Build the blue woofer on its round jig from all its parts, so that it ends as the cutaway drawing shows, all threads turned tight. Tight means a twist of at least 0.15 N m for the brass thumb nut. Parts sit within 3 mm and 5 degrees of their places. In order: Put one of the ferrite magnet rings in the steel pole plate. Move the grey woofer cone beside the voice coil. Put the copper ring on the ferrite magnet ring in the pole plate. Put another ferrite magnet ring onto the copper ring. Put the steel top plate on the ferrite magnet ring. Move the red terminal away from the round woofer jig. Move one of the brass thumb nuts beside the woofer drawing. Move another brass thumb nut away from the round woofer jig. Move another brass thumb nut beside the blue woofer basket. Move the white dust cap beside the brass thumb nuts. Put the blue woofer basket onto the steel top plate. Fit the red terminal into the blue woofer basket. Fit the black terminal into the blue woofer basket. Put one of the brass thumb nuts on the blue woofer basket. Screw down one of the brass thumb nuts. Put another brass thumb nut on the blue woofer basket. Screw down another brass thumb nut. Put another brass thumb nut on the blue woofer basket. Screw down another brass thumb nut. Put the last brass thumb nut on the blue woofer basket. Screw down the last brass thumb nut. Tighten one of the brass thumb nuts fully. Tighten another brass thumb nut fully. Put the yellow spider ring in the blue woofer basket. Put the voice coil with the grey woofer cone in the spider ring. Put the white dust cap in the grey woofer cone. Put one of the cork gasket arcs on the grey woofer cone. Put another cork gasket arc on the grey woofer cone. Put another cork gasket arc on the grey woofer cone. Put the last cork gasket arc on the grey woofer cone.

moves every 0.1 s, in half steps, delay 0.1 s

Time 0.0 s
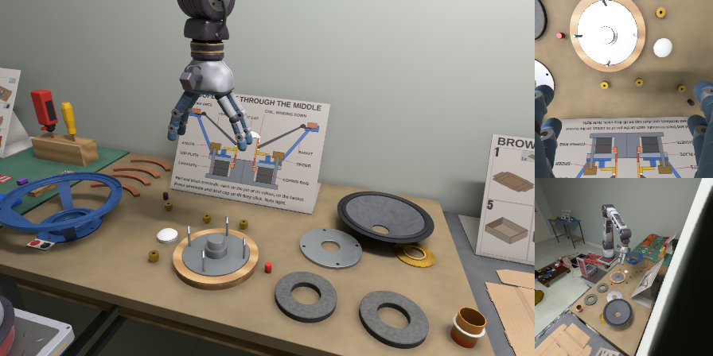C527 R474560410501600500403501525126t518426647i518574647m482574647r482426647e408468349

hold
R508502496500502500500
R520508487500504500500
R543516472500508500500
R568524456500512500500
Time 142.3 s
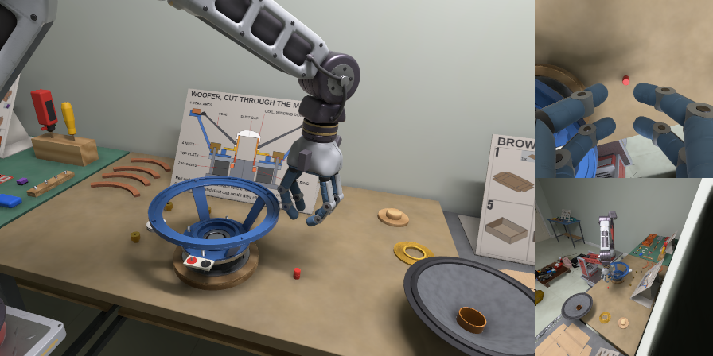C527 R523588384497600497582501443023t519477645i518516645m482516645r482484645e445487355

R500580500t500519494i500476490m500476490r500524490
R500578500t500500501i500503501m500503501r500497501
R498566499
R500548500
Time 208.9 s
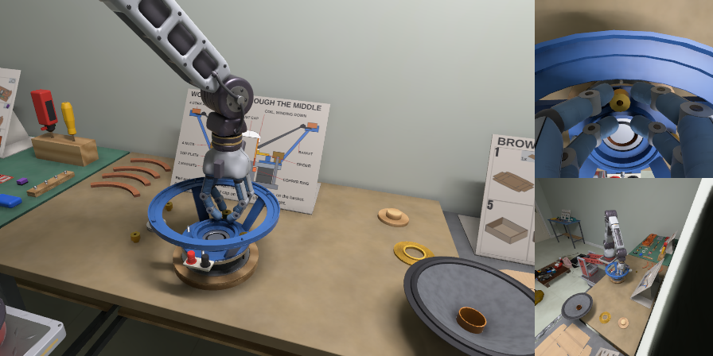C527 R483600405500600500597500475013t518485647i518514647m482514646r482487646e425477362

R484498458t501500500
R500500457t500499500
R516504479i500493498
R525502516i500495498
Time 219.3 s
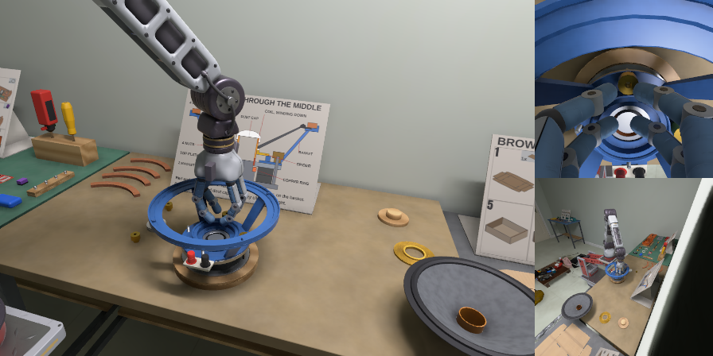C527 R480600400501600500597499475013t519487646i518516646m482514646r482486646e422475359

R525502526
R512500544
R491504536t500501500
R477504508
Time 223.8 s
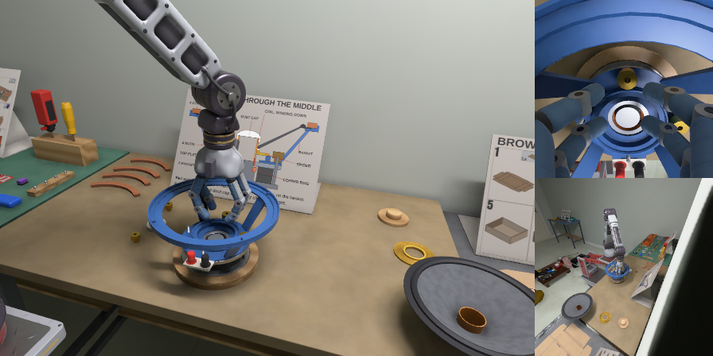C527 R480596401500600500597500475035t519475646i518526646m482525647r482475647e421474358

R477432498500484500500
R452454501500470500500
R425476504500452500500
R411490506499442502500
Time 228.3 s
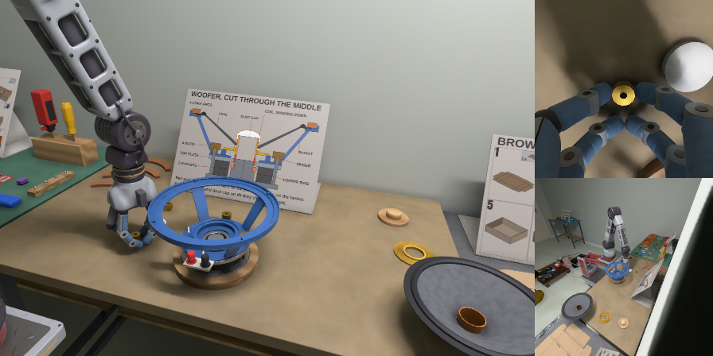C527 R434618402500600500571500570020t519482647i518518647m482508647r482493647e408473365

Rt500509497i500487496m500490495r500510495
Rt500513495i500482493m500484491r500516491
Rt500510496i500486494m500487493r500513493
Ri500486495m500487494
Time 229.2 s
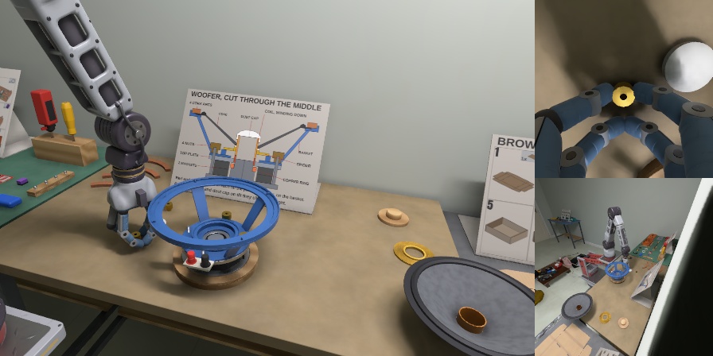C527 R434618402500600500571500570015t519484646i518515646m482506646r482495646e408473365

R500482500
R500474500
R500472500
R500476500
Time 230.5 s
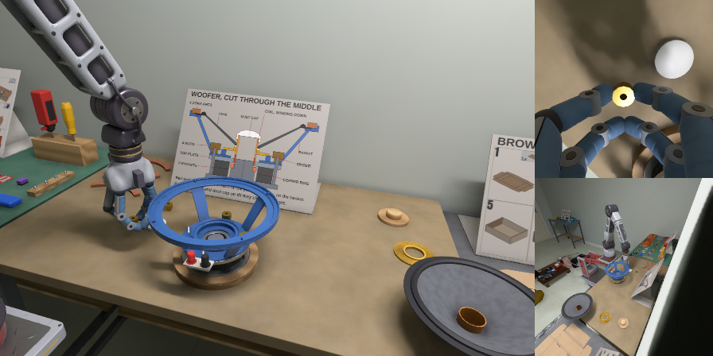C527 R434605402500600500571500570015t519484646i518515646m482506646r482495646e400468354

R521394496500492500500t500511496i500484494m500485493r500515493
R544414491498482499500
R568440486500470500500
R591466478499460502500
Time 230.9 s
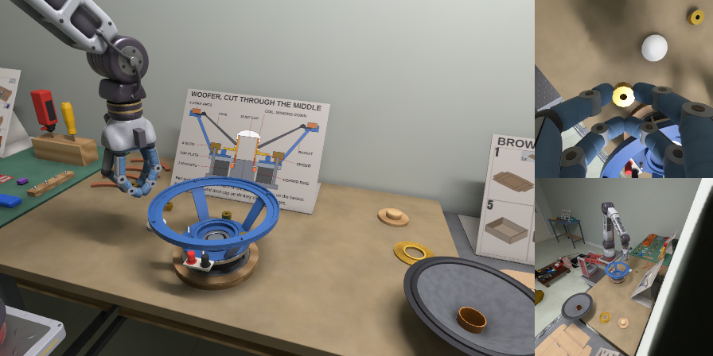C527 R439584401500600501566500575015t519485646i518515646m482506646r482495646e392465341

R604486475500456500500
R601516475498456499500
R588542479498460499500
R572568484498468499500
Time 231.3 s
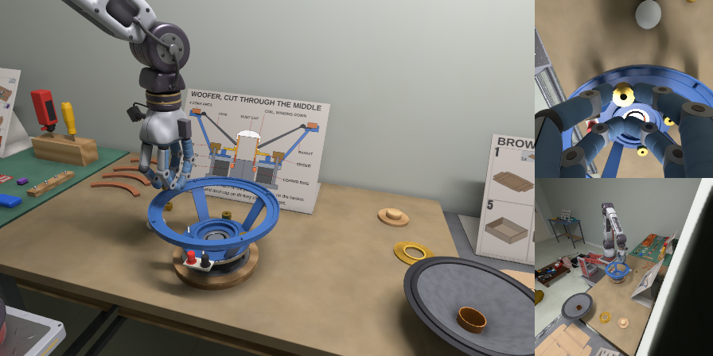C527 R458580396499600500541500591015t519485646i518515646m482506646r482495646e399466344

R552580487500478497500
R530570493500488497500
R512548497
R503522500501498498500
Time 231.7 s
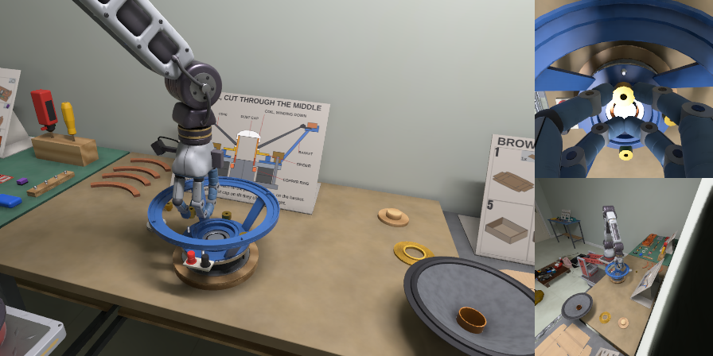C527 R470595394499600500525501597015t519485646i518515646m482506646r482495646e413470352

hold
hold
hold
R489502502
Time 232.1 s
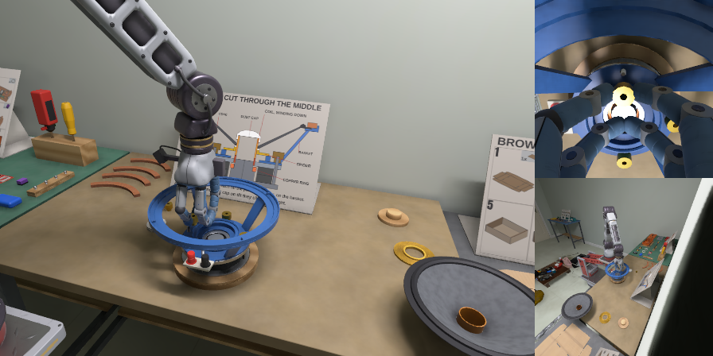C527 R471597394500600500524500597015t519485646i518515646m482506646r482495646e414471353

R481506506498502499500
R481510506
R488514503
R494516501
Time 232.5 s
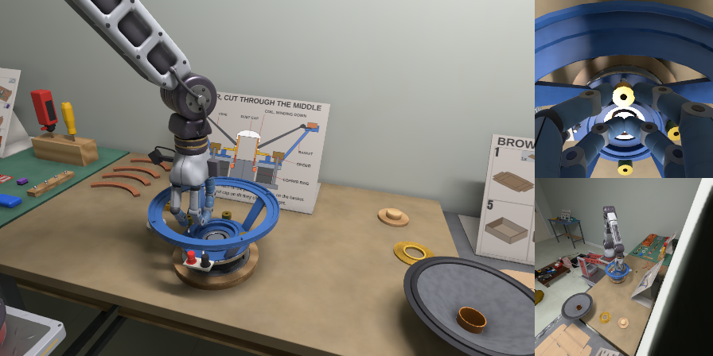C527 R468599394501600499525500597015t519485646i518515646m482506646r482495646e413471353

R500518500
R500512500
hold
hold
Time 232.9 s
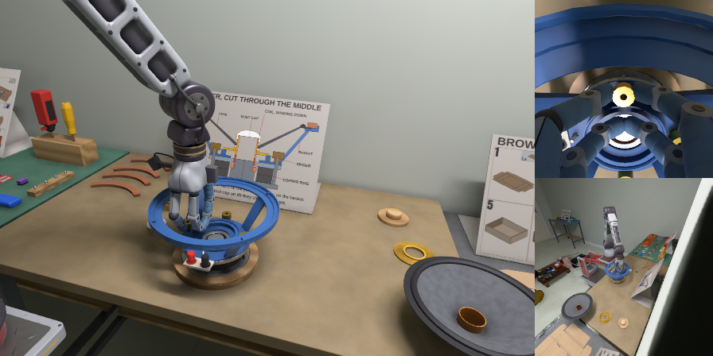C527 R467602395501600499525500597015t519485646i518515646m482506646r482495646e415472355

hold
Rt500505498i500492497m500492497r500508497
Rt500499500i500499500m500499500r500501500
Ri500501500m500501500r500499500
hold
Rt500499500i500501500m500501499r500499499
hold
Rt500497500i500503500m500503500r500497500
hold
Rt500499500m500504500r500496500
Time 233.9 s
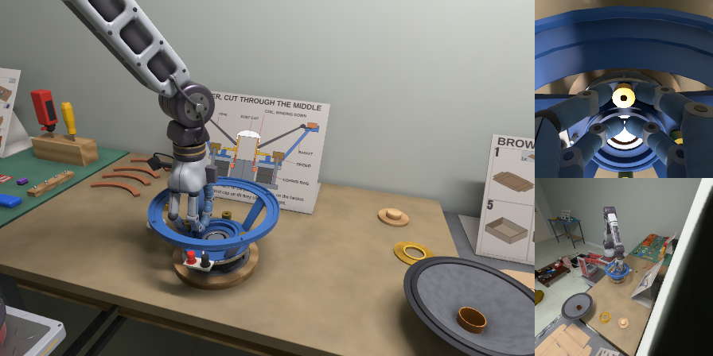C527 R467602395501600499525500597020t519482646i518518647m482509646r482492646e415472355

Rt500501500i500500499m500507500r500493500
R503498500t500502500i500499500m500507500r500492500
R508494499i500498500
R512492497
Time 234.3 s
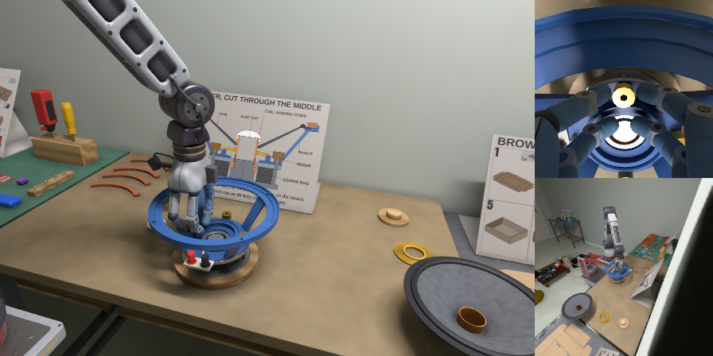C527 R467602394501600499525500597022t519481646i518520646m482515646r482485646e415472355

R515494496
R514496498500500503500
R508498499
hold
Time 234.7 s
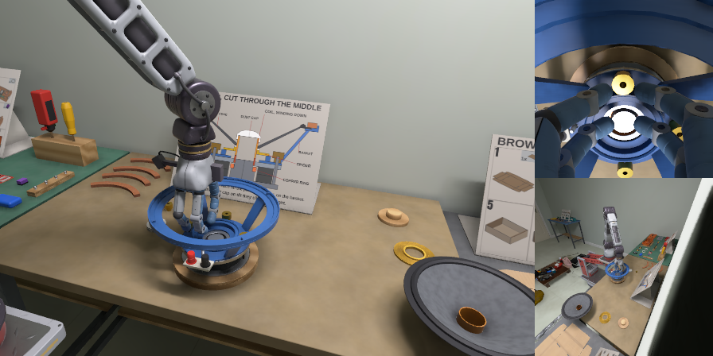C527 R470600394500600500525500597020t519482646i518518646m482517646r482482646e416472354

hold
R502500507t500501500i500499500m500499500r500501500
R500500513t500504500i500496500m500497500r500504500
R480500517t500508497i500488496m500489496r500511496
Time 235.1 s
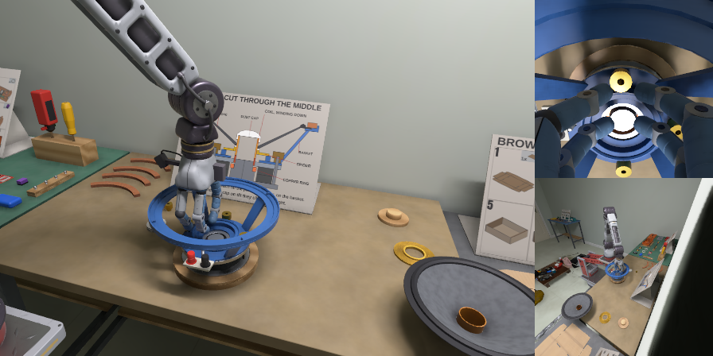C527 R471600395499600500525501597019t519482647i518518646m482517646r482482646e416472355

R459500514t500520491i500473487m500473487r500526487
R460502500501502498500t501532483i500464476m500464477r500536477
R480504483t500527486i500476485m500477486r500523486
R516502475t500514493i500483491m500481490r500520490
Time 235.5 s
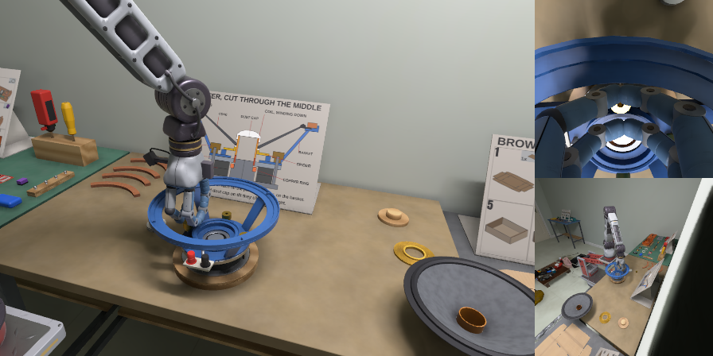C527 R464600395500600500525500597000t519493643i518502640m482505641r482495641e413471354

R542500484t500511496i500488495m500485493r500515493
R546498505t500493504i500512507m500509505r500491505
R519502522t500495503
R484504525
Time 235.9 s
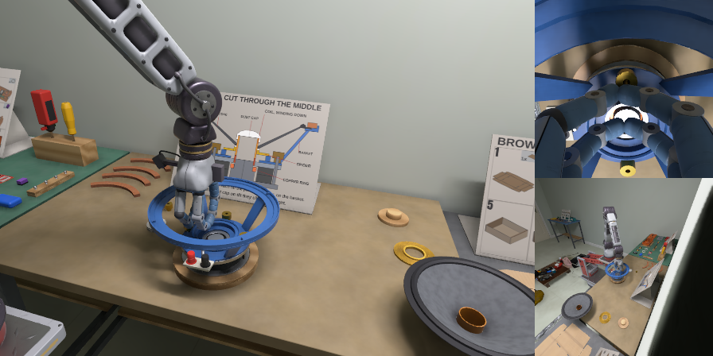C527 R470600394500600500525500597000t518489645i518502642m482508644r482492644e415472354

R458504519t500499501i500513506
R459506502t501501500i500514505
R479510482
R516504475i500501500
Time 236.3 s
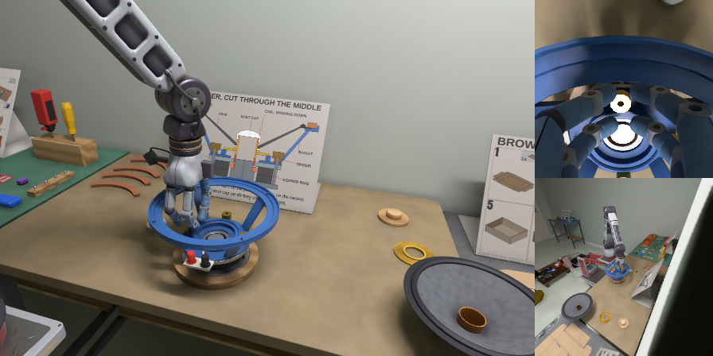C527 R464600395500600500525500597013t518486647i518515647m482513646r482486646e413471354

R540500483i500498499
R540500503i500494498
R518500519i500491498
R484500525
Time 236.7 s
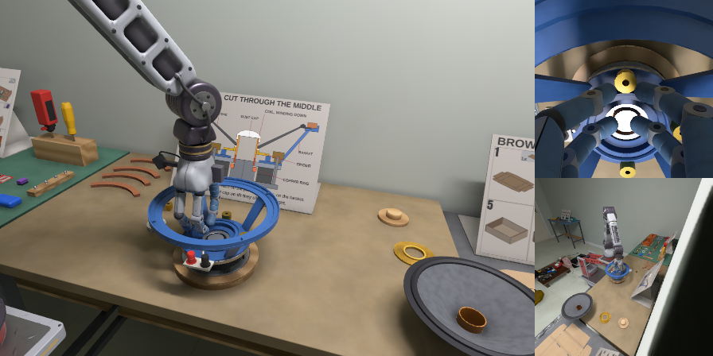C527 R470600394500600500525500597014t519486647i518516647m482514646r482486646e415472354

R458500519i500499500
R459500502t500507498
R482500481t500508497
R518500473t500503499
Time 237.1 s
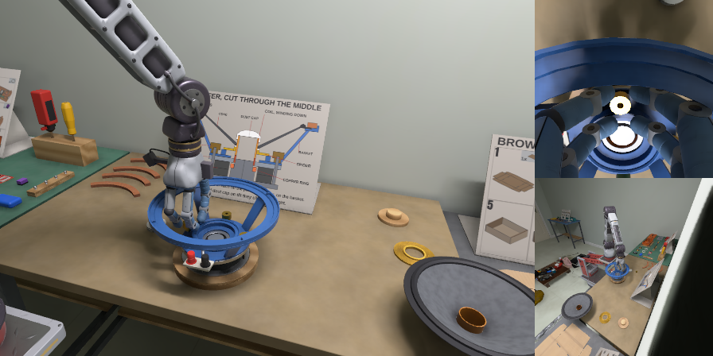C527 R464600395500600500525500597012t518486647i518513647m482514646r482486646e413471354

R542500484t500500501
R542500504t500499501
R518500519i500492498
R484500525
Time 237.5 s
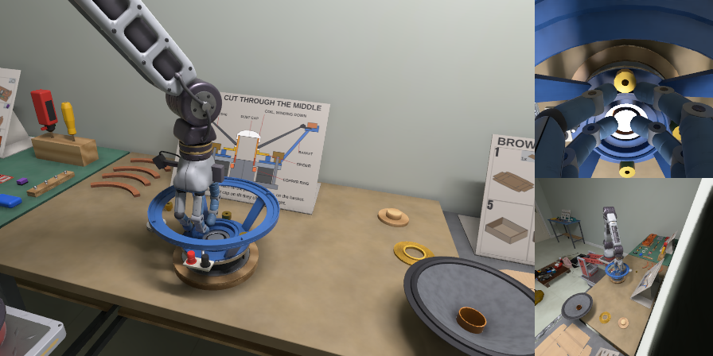C527 R470600394500600500525500597014t518486647i518516647m482514646r482486646e415472354

R458500519i500499499
R460502500t501507498
R482500481t501509497i500501500
R516500475t500503499
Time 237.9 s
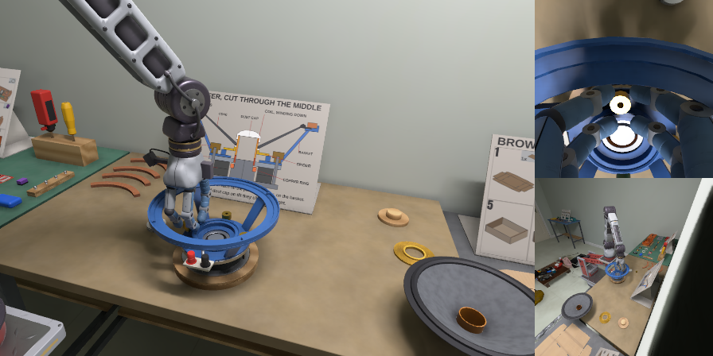C527 R464601395500600500525500597012t518486647i518514646m482514646r482486646e413471354

R542500484t500499500
R542502501
R518502519i500493498
R482500527i500495499
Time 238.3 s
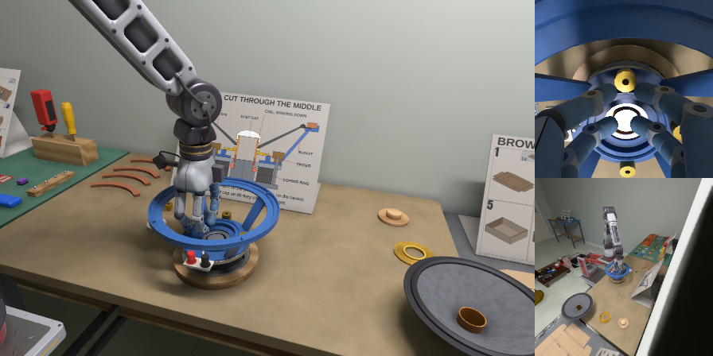C527 R470600394500600500525500597014t518486646i518516647m482514646r482486646e415472354

R458500519i500498500
R458502499t501507498
R482502481t501509498i500501500
R516500475t500503499
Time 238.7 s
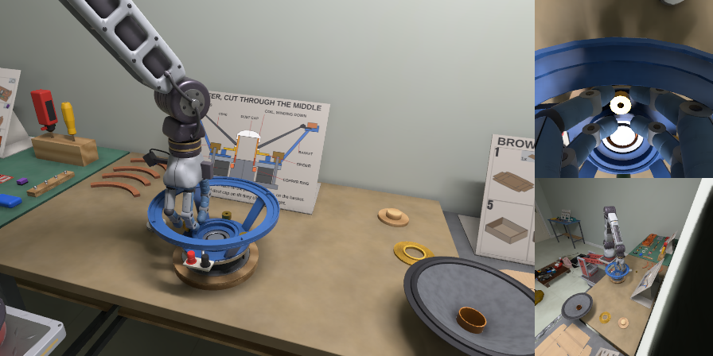C527 R464601395500600500525500597012t518486647i518513646m482514646r482486646e413471354

R542500484t500499500
R542500501
R520502517i500492498
R484500525
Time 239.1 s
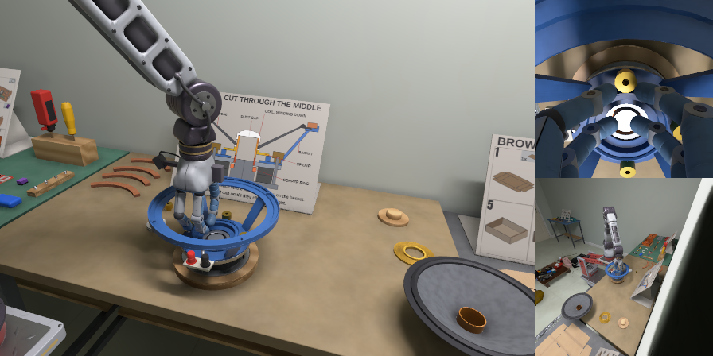C527 R470600394500600500525500597015t518486646i518516647m482514646r482486646e415472354

R458500519t500502500i500498500
R459500502t501506499
R480502483t501508498i500501500
R514500478t500503499i500501500
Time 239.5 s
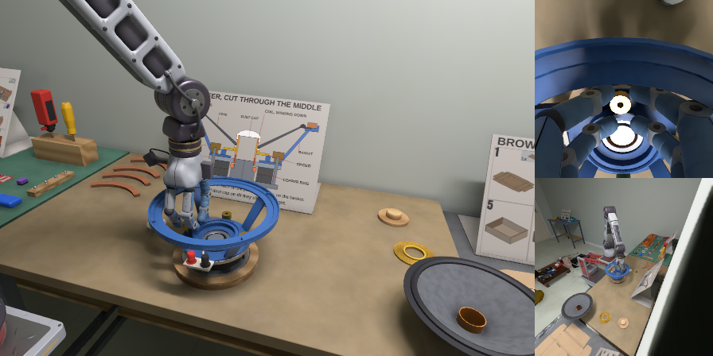C527 R464600395500600500525500597012t519486647i518513646m482514646r482486646e413471354

R538500486t499500500
R533500492t500499500i500498500
R515502494
Ri500493499
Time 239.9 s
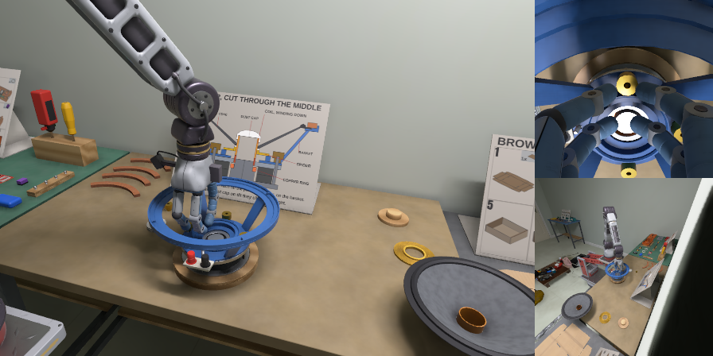C527 R469600393500600500525500597016t518486646i518519648m482514646r482486646e415471353

Ri500492498
Ri500492498
Ri500491498
hold
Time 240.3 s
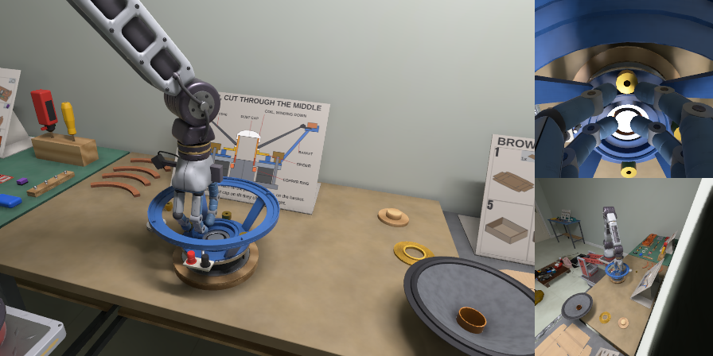C527 R469600393500600500525500597015t519486646i518518648m482514646r482486646e415471353

R500502500i500491497
R504502508i500490497
R507502518
R487502520i500492497
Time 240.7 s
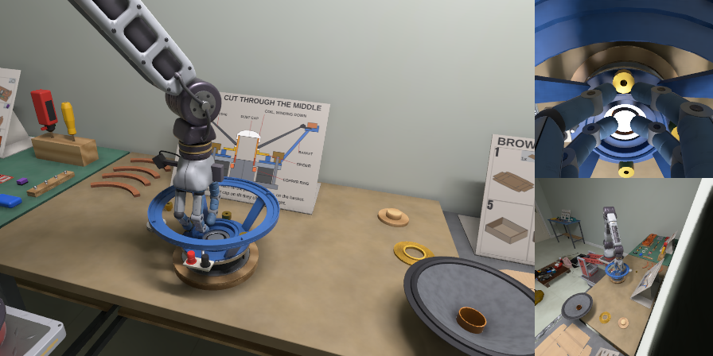C527 R470600394500600500525500597012t519485647i518513646m482514646r482486646e415472354

R461502518
R459502502t500506499i500501500
R478504483t500508498i500503501
R512500474t500503499i500505502
